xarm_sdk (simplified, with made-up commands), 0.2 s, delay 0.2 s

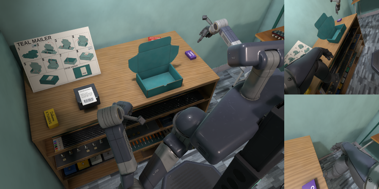R 704 -499 922, 36 31 -88, 56 -82 -6, 81, tips 15 -1 124, 24 95 125, 6 95 125, -9 41 65, -21 39 59. L 311 344 1038, 6 -6 -100, -70 71 -9, 59, tips 15 -10 124, 24 -84 125, 7 -84 125, -10 -40 67, -21 -38 59. Base. Camera -192 609 1839, 55 -38 -75, -56 -83 1
right.set_servo_cartesian([704.4, -498.6, 922.0, -176.3, -27.9, 32.5])
right.set_gripper_position(719)
right.move_thumb(14.7, -1.2, 124.1)
right.move_index(23.9, 94.8, 125.3)
right.move_middle(6.3, 95.2, 125.4)
right.move_ring(-9.5, 40.7, 65.5)
right.move_little(-21.1, 38.8, 59.3)
left.set_servo_cartesian([310.7, 344.4, 1038.3, -175.0, 0.2, -135.3])
left.set_gripper_position(524)
left.move_thumb(14.9, -9.6, 124.0)
left.move_index(24.1, -83.9, 125.0)
left.move_middle(6.6, -83.8, 125.3)
left.move_ring(-9.9, -39.8, 66.6)
left.move_little(-21.4, -38.5, 59.1)
base.move(0.0, 0.0, 0.0)

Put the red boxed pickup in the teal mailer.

right.set_servo_cartesian([703.8, -498.8, 922.7, -176.4, -27.8, 32.6])
right.set_gripper_position(717)
right.move_thumb(14.8, -1.3, 124.1)
right.move_index(23.9, 95.0, 125.3)
right.move_middle(6.3, 95.2, 124.6)
right.move_little(-20.9, 38.8, 59.5)
left.set_servo_cartesian([309.8, 344.1, 1038.8, -174.9, 0.2, -135.3])
left.set_gripper_position(523)
left.move_thumb(14.9, -9.7, 124.0)
left.move_middle(6.6, -83.6, 125.3)
left.move_ring(-10.0, -40.0, 67.0)
left.move_little(-20.9, -38.5, 58.9)
base.move(54.6, -42.6, 12.5)
